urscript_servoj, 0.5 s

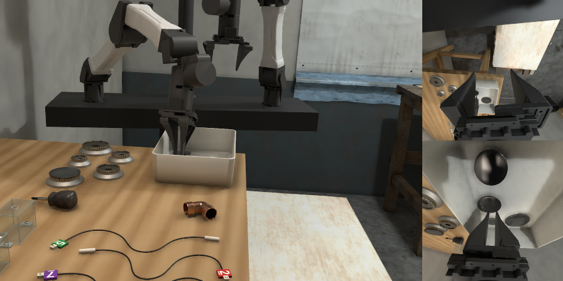R joints 31 58 48 58 105 45, 524 -37 39, 36 -10 -93, 28 96 1, 13. L joints 41 8 88 83 90 42, 252 97 210, 2 -1 -100, -2 100 -1, 75. Camera 1573 -88 384, -95 11 -29, 11 99 5
servoj([0.5443, 1.0206, 0.8440, 1.0072, 1.8407, 0.7880]) # right
rq_move(210) # right
servoj([0.7096, 0.1322, 1.5444, 1.4409, 1.5722, 0.7267]) # left
rq_move(0) # left

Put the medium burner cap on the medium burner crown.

servoj([0.5401, 1.0392, 0.8635, 0.9844, 1.8365, 0.7865]) # right
